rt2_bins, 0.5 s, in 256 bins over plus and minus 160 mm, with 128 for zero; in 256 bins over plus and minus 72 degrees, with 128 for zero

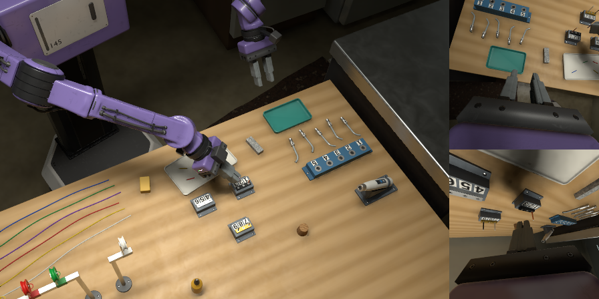R 672 124 80, 60 40 -70, -55 83 0, 2. L 501 373 141, 57 -10 -82, -17 -98 0, 29. Camera 1080 -311 1199, -37 36 -86, 63 78 5

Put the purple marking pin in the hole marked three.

0 128 128 115 128 128 128 255 128 128 128 128 128 128 176
